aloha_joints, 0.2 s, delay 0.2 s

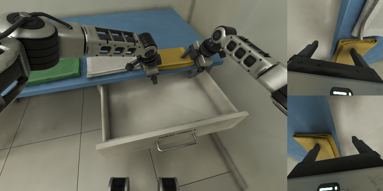R joints 61 30 -53 56 71 -69 -90, 630 -214 803, 30 33 -89, -90 -20 -38, 104. L joints 88 2 -113 62 79 -49 -11, 591 -42 802, 41 -17 -90, 90 20 38, 105. Torso joints 356. Base. Head 0 52. Camera 115 0 1222, 62 0 -79, 0 -100 0
[1.529, 0.033, -1.966, 1.074, 1.376, -0.852, -0.200, 0.95, 1.058, 0.516, -0.926, 0.983, 1.245, -1.211, -1.570, 0.95, 0.356, 0.000, 0.000, 0.000, 0.001, 0.906]

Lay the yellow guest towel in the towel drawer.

[1.541, 0.045, -1.974, 1.147, 1.343, -0.861, -0.127, 0.95, 1.019, 0.571, -0.921, 1.089, 1.243, -1.221, -1.524, 0.94, 0.356, 0.000, 0.000, 0.000, 0.001, 0.906]
